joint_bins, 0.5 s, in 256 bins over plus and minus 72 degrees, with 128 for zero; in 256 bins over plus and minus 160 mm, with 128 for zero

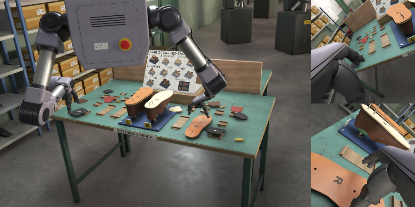R joints -5 34 82 71 -64 -73, 377 -405 69, 0 1 -100, 55 84 1, 96, tips 15 -11 123, 26 105 125, 5 105 125, -11 40 66, -27 38 59. L joints -38 15 135 10 -50 0, 306 289 221, 16 0 -99, -97 18 -16, 96, tips 15 10 124, 25 -100 126, 5 -104 126, -11 -40 66, -27 -37 59. Torso joints 663. Base. Camera -1172 -121 837, 92 -2 -40, -5 -100 -7

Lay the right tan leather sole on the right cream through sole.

128 126 125 127 129 125 255 128 128 128 128 128 128 128 128 128 128 128 128 128 128 128 128 128 128 128 128 128 255 128 128 128 128 128 128 128 128 128 128 128 128 128 128 128 128 128 128 128
